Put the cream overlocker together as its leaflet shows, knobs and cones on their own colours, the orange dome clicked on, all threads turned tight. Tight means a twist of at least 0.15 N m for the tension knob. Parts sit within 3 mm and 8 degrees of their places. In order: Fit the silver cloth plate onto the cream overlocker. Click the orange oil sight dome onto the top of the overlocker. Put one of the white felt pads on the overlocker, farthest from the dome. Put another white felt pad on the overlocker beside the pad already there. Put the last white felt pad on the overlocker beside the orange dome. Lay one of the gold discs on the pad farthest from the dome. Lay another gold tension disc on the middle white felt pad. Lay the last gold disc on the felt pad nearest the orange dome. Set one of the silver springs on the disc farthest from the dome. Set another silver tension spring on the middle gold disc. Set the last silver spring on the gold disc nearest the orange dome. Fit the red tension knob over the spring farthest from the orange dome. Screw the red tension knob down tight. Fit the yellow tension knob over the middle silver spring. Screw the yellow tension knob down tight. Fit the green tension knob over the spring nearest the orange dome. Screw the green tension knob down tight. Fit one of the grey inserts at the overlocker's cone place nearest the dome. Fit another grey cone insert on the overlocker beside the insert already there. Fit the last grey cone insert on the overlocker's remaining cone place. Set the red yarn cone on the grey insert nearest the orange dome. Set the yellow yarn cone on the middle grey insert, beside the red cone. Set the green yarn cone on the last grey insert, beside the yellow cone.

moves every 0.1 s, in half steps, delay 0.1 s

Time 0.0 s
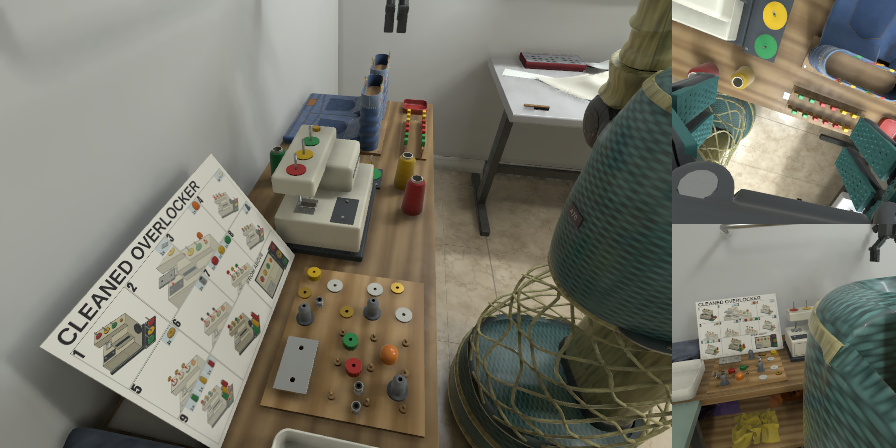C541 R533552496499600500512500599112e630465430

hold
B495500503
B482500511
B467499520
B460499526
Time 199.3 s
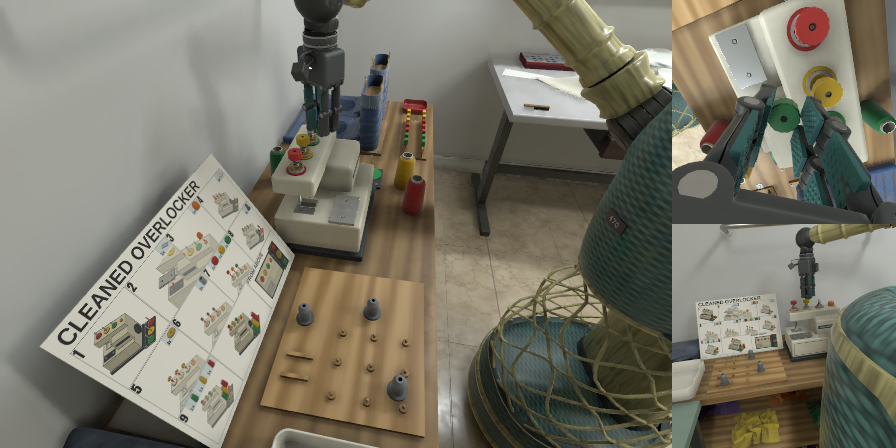C541 R488581430500600500427501568026e587516499

R467506572502482501500e496526527
R477506550502492501500
R490506525
R497508508
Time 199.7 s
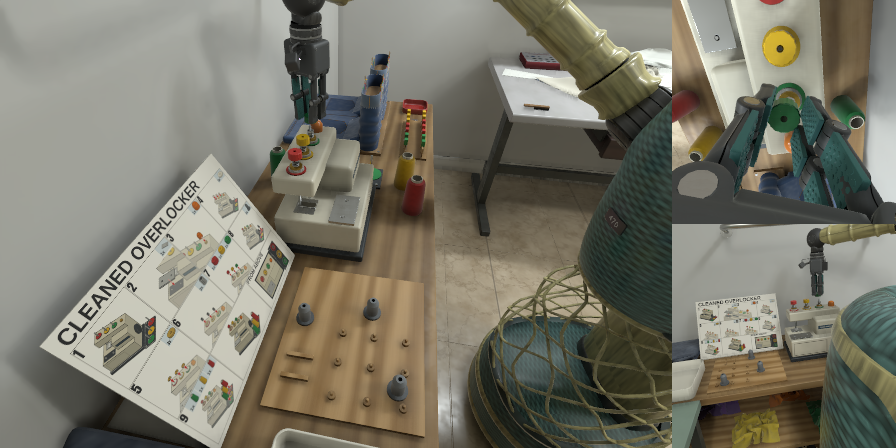C541 R482583443500600500419500559026e586520503

R500508500
hold
hold
hold
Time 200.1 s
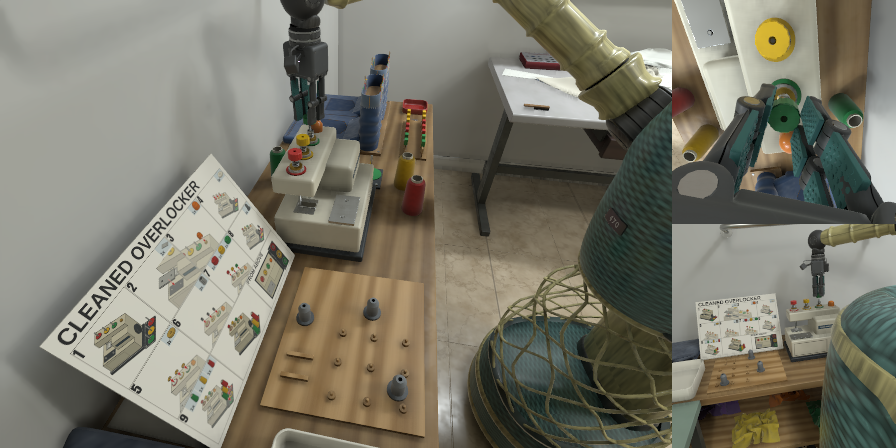C541 R482584444500600500419500559026e586520503

R501500498500498500500
hold
R500504500500500500500
R500506500
R500508500
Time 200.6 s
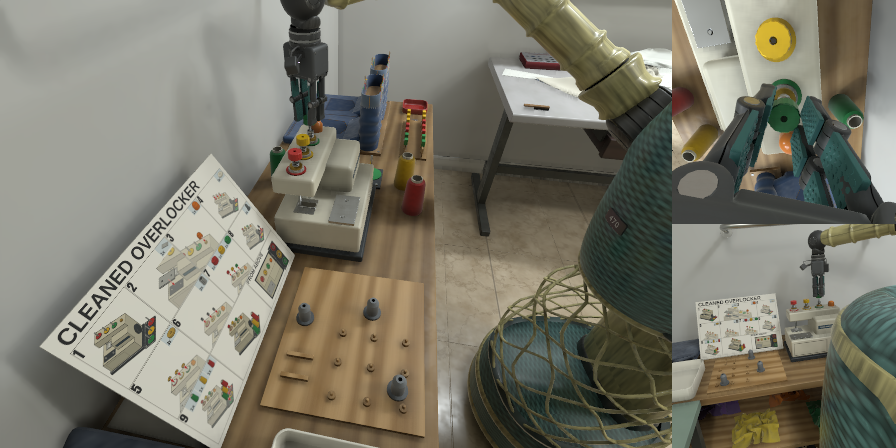C541 R482585444500600500419500559026e586520503

R500510500
R501514498
R501516498500502500500
R500510500500512500500
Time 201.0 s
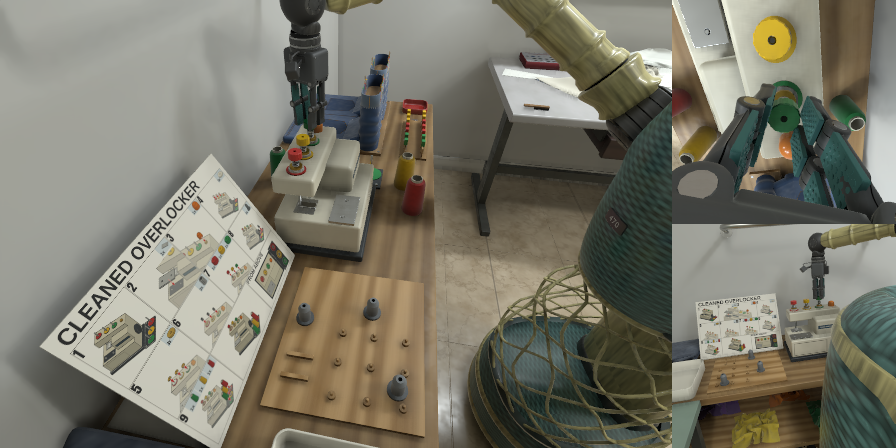C541 R482588444500600500419500559026e586521503

R500504500500530500500e501496496
R500504500500564500500
R500504500500594500500e507474480
R500504500501610498500
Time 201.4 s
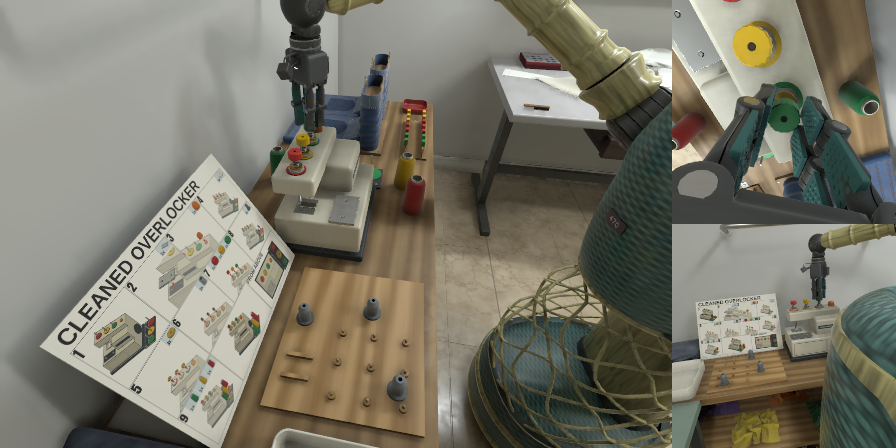C541 R482588444500600500452500588026e587518501

R500504500501612498500e507466469
R500504500503614500500e507468469
R500504500503614500500
R500504500501612498500e509464460
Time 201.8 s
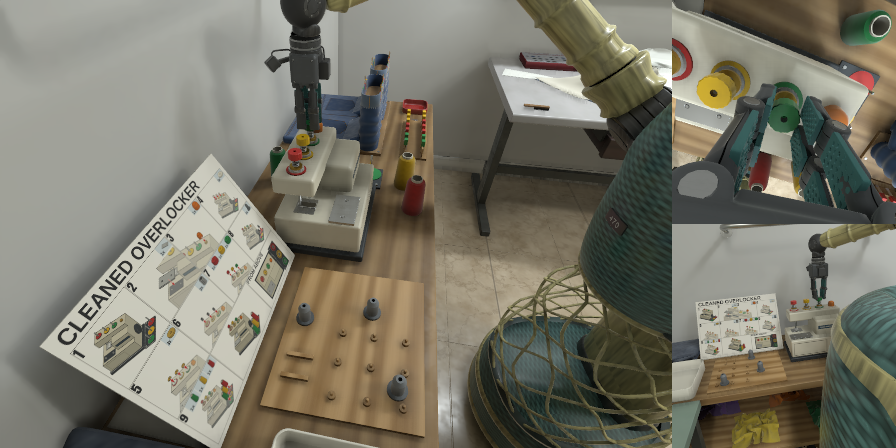C541 R482588444500600499533501595026e589510494

R500504500503612500500
R500504500503612500500e508464454
R500504500503612500500
R500504500501612498500e508466447
